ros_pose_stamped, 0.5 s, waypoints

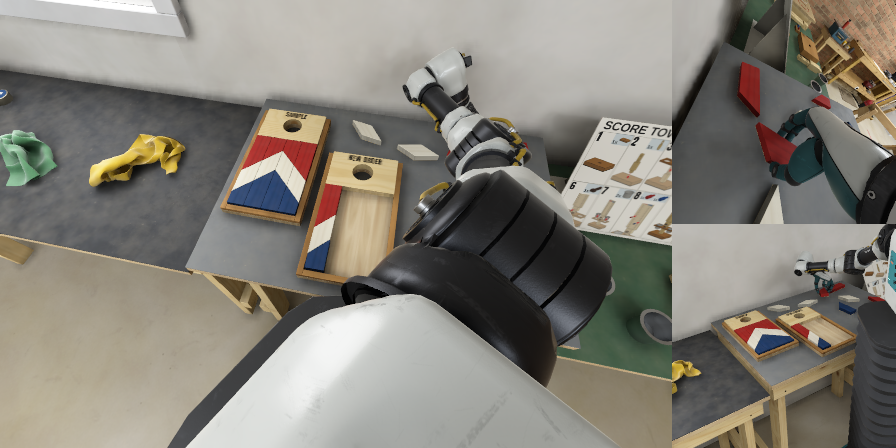R 178 -729 52, 0 0 -100, -99 -15 0, 40, tips 15 19 124, 24 73 126, 6 74 125, -10 42 56, -22 41 51. Base. Head -48 60. Camera 37 -57 667, 33 -37 -87, -74 -67 0
pose: {position: {x: 0.1777, y: -0.7288, z: 0.0516}, orientation: {x: 0.758, y: -0.652, z: -0.001, w: 0.000}}
gripper: {position: 0.0396}
thumb: {thumb_x: 0.0151, thumb_y: 0.0189, thumb_z: 0.1242}
index: {index_x: 0.0243, index_y: 0.0733, index_z: 0.1258}
middle: {middle_x: 0.0064, middle_y: 0.0737, middle_z: 0.1252}
ring: {ring_x: -0.0100, ring_y: 0.0420, ring_z: 0.0562}
little: {little_x: -0.0219, little_y: 0.0415, little_z: 0.0511}
base: {forward: 0.0000, left: 0.0000, turn_left: 0.000}
head: {pan: -0.838, tilt: 1.048}

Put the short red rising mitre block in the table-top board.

pose: {position: {x: 0.2156, y: -0.6812, z: 0.0716}, orientation: {x: 0.858, y: -0.514, z: 0.001, w: -0.002}}
gripper: {position: 0.0254}
thumb: {thumb_x: 0.0160, thumb_y: 0.0331, thumb_z: 0.1216}
index: {index_x: 0.0234, index_y: 0.0649, index_z: 0.1244}
middle: {middle_x: 0.0065, middle_y: 0.0661, middle_z: 0.1233}
ring: {ring_x: -0.0105, ring_y: 0.0415, ring_z: 0.0569}
little: {little_x: -0.0212, little_y: 0.0407, little_z: 0.0517}
base: {forward: 0.0003, left: 0.0000, turn_left: 0.001}
